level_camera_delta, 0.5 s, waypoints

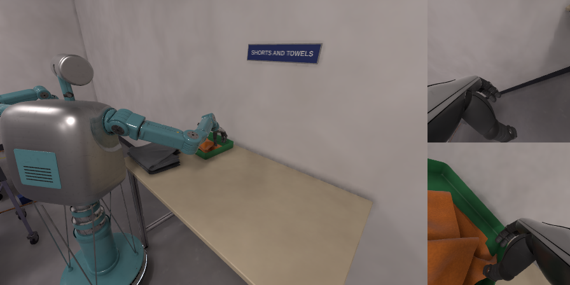R 51 552 1179, 7 100 1, 68 -5 73, 52, tips 15 13 124, 21 80 125, 4 81 125. L -966 426 1273, 2 100 9, -27 9 -96, 68, tips 15 -5 124, 21 -88 125, 4 -88 125. Base. Camera 1438, 1 42 91, 100 -2 0

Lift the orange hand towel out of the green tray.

R502539499491505499501t500499500i500500500m500500500 L500500500500500500499t500500500i500500500m500500500 B500500500
